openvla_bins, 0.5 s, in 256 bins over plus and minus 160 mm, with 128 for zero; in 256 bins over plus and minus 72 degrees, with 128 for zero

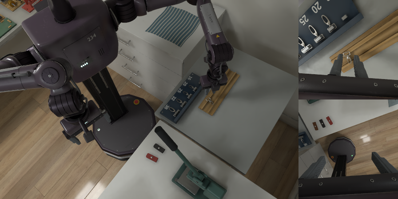R -187 100 778, 11 45 88, -79 58 -20, 110. L 292 -39 1131, 8 48 88, 98 -20 2, 25. Base. Camera 1090, -11 -45 -88

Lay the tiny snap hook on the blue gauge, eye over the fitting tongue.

128 128 128 128 128 128 255 136 146 131 124 107 89 58 128 128 128
